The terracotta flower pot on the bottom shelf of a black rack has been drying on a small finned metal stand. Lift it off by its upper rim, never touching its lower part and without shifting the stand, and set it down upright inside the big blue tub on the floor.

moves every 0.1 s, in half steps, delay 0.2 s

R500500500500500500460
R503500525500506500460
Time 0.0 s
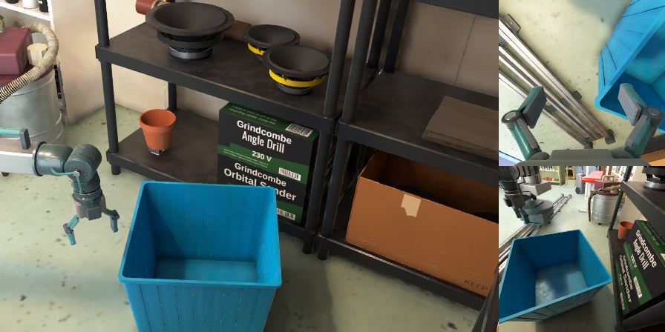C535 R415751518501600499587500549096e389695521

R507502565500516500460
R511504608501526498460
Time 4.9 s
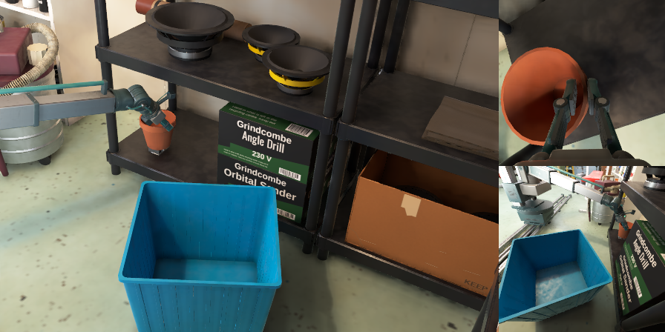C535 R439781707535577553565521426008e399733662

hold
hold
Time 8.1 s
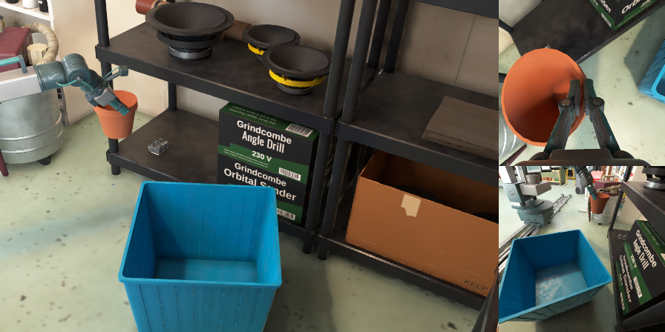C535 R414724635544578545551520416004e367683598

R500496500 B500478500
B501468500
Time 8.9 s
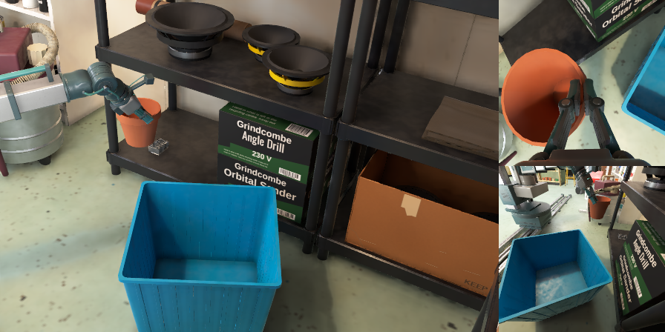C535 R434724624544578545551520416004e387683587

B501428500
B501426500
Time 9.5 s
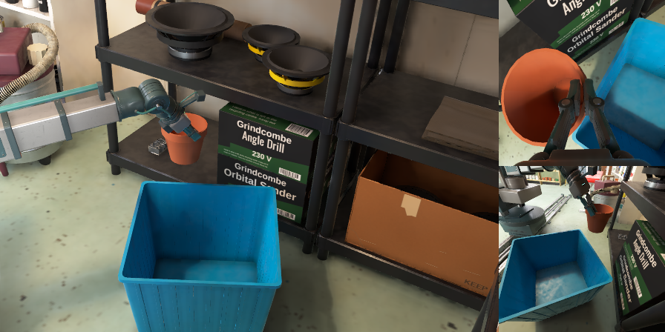C535 R476724601544578545550521416004e425683566

B501436499
B501442499
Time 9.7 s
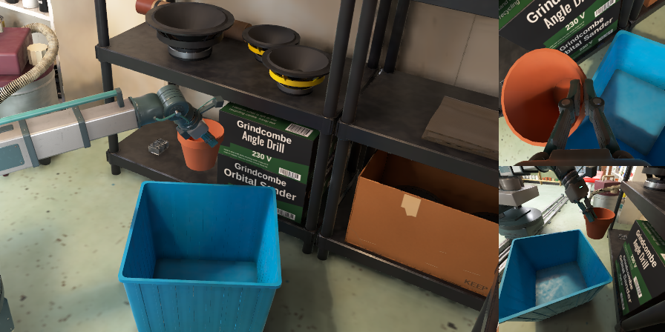C535 R488724594544578545550521416004e438683559

B501448500
B501455501
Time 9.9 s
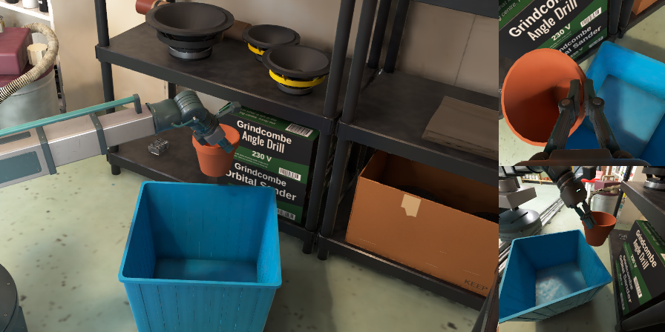C535 R500724588544578545550521416004e450683553

B501463500
B500472500
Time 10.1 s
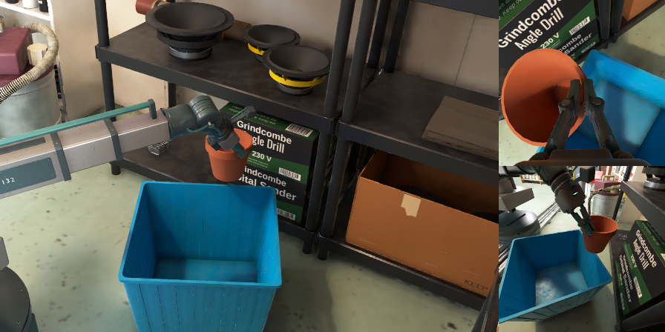C535 R509724583544578545550521416004e460683547

B500482500
B500491500
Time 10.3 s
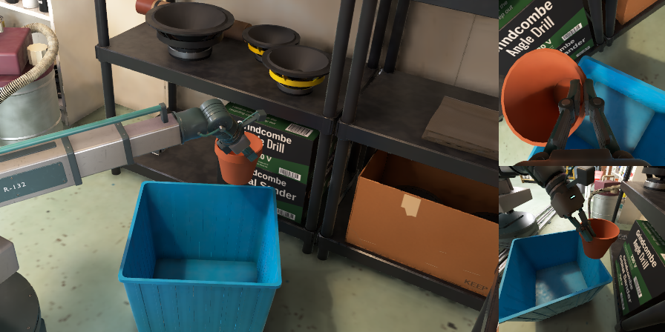C535 R514724580544578545550521416004e467683544

hold
hold
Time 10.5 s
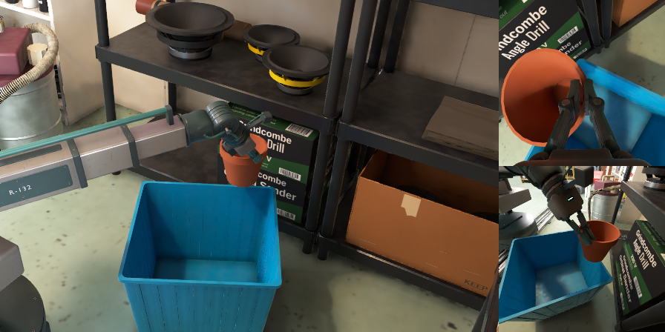C535 R518724578544578545550521416004e470683541

hold
hold
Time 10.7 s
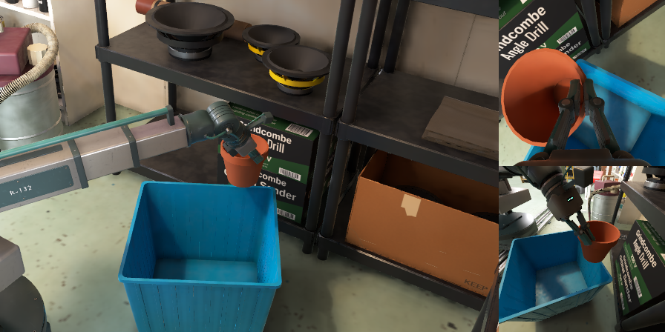C535 R518724578544578545550521416004e471683541

R488514469502502501500
R477536439502504501500
R468568412502506501500
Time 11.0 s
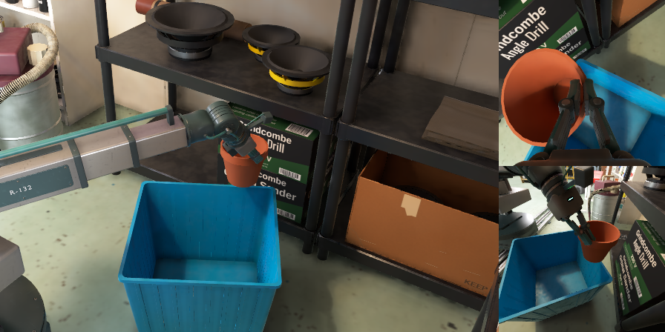C535 R518724578544578545550521416004e471683541

R464592407502508501500
R468612414502508501500
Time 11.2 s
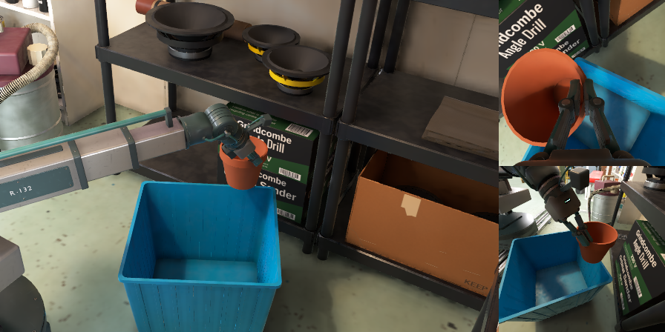C535 R518725576544578545550521416004e469684538

R472626428502508501500
R478636444502508501500
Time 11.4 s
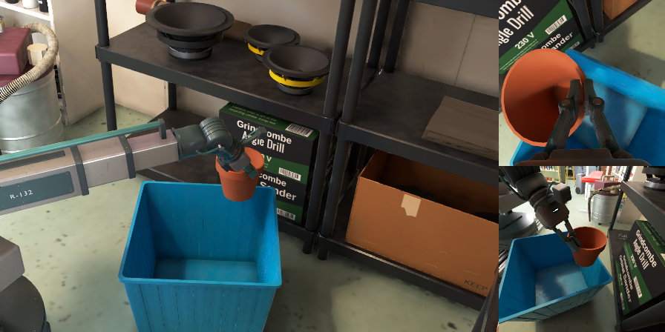C535 R515733567545577544548520415004e466690532

R481640455502508504500
R485644463501508503500
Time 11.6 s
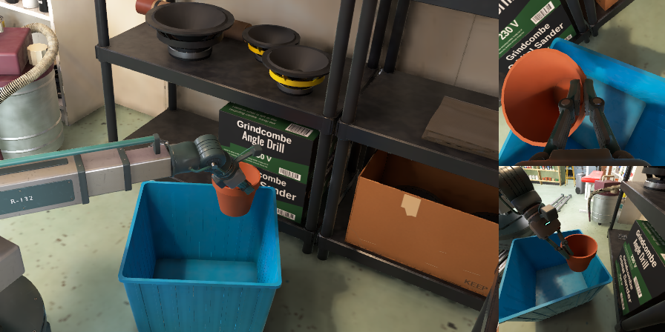C535 R512743561547577543546520414004e463698527

R488646469502508504500
R490646475501508503500
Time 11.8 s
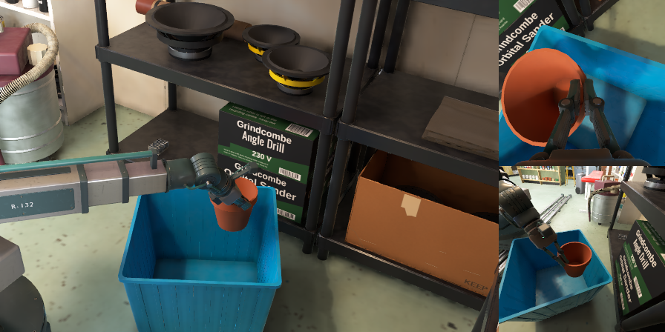C535 R511754557548577542544520413004e460708524

R490646478502508504500
R491640480501508503500
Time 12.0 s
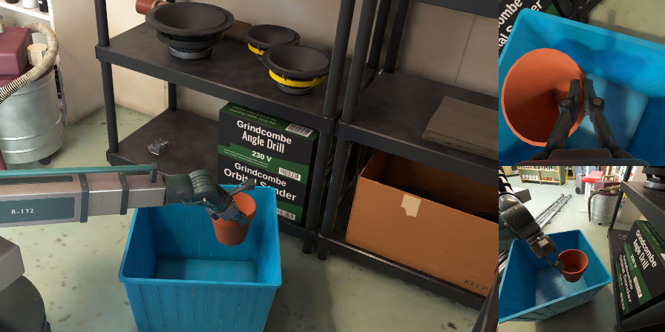C535 R510766555549577541542520412004e459718523

R492634483
R492622486502506501500
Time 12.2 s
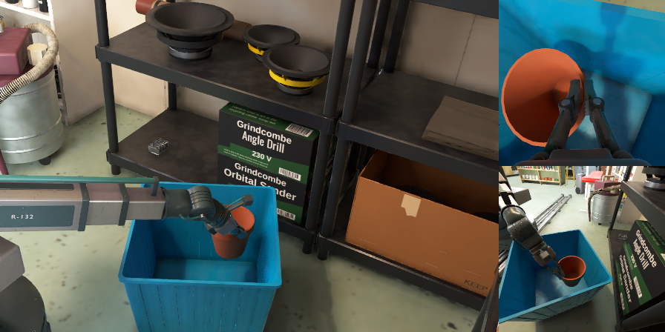C535 R509778553549577540540520411004e459728522

R493610489
R495596492
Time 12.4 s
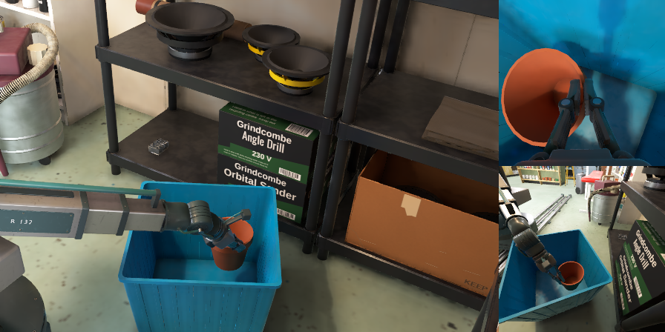C535 R509789552550577539538520410004e458737521

R496582495
R498568496
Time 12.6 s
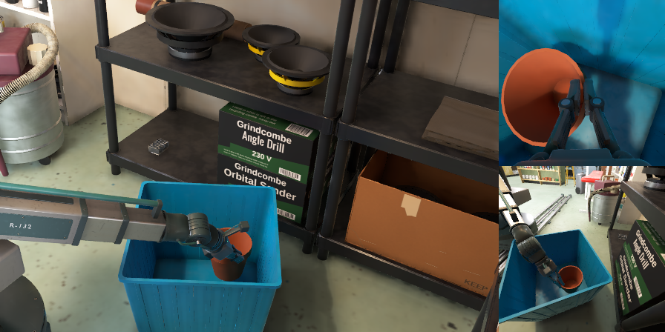C535 R508799551551577538537520409004e458745521

R498556499
R498542499
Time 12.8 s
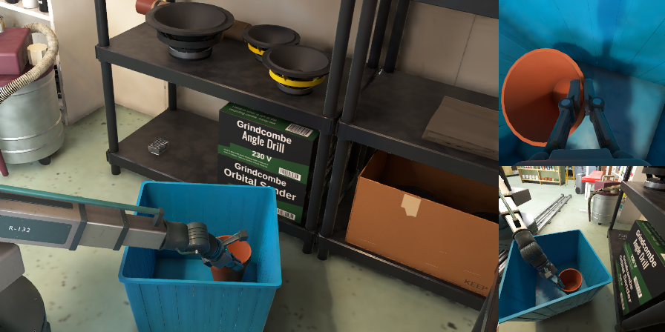C535 R508806550551577538537520409004e458752521

R498532499
hold
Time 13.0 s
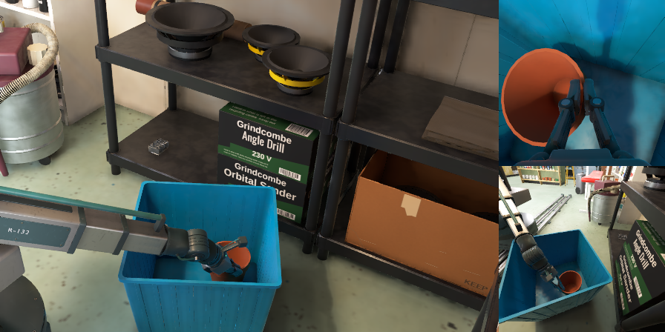C535 R508811550551577538537520409004e458756521

hold
hold
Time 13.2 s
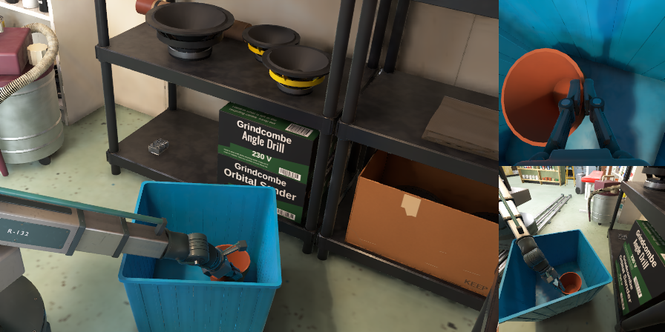C535 R508814550551578538537520409004e458759521

R499504502498500499537
hold
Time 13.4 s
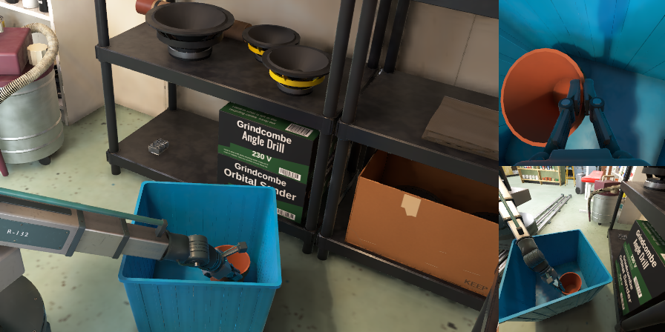C535 R508815550550577538537521409004e459759521

R499502502
R498494499
